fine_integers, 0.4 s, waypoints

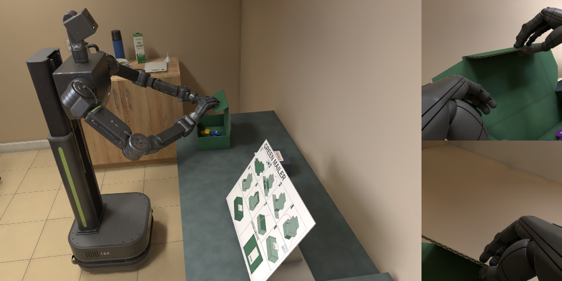R 642 9 965, 88 47 -8, 9 0 100, 4, tips 10 28 105, 19 42 104, 2 47 106, -12 49 105, -23 45 92. L 618 123 864, 43 -65 -63, -70 20 -68, 44, tips 12 -11 102, 18 -67 105, 3 -67 106, -11 -68 102, -23 -70 92. Base. Camera 546 -1456 1662, 4 85 -53, 100 -6 -3
64173,887,96542,10250,16205,15371,410,1000,2808,10480,1903,4218,10447,227,4739,10620,-1221,4924,10508,-2321,4550,9187,61822,12317,86389,-14454,24040,-13325,4403,1184,-1077,10209,1784,-6733,10538,339,-6748,10563,-1089,-6846,10213,-2299,-6972,9173,0,0,0

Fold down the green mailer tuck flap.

65120,986,93051,10504,16408,15274,1504,1275,2208,10406,1904,5261,10536,206,5517,10475,-1196,5635,10397,-2273,5607,9215,61929,12387,86139,-14558,24064,-13267,5224,989,-392,10211,1784,-6651,10537,336,-6747,10541,-1092,-6858,10211,-2304,-6973,9171,-25,8,5
